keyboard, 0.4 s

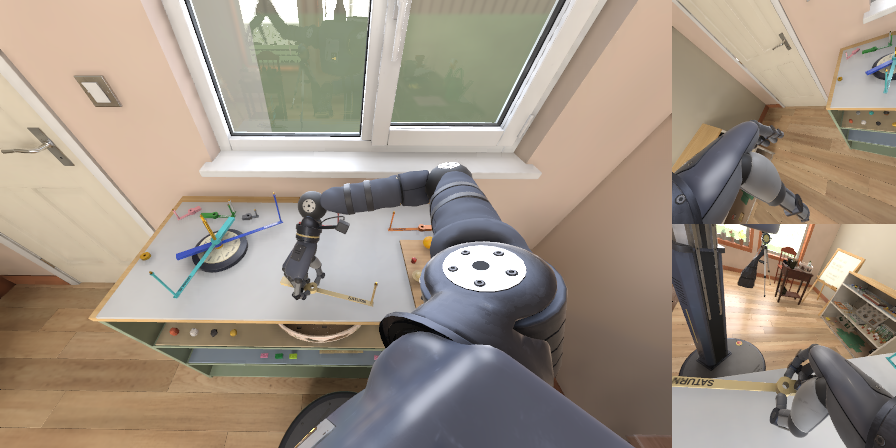R -61 544 284, 24 95 -20, -59 -2 -81, 11, tips 18 28 106, 18 64 107, 6 44 67, -10 40 60, -21 40 54. L -541 232 -106, 0 100 0, 71 0 -71, 96, tips 15 12 123, 21 -106 124, 4 -106 125, -13 -107 122, -28 -104 102. Base. Head -45 46. Camera 604, 0 72 70, 100 0 0

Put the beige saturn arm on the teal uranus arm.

R> a36 r28 w20 e16 x11 thumb 0 3 -1 index 2 -4 -2 middle 0 1 -3 ring 0 1 -2 little -1 1 -2
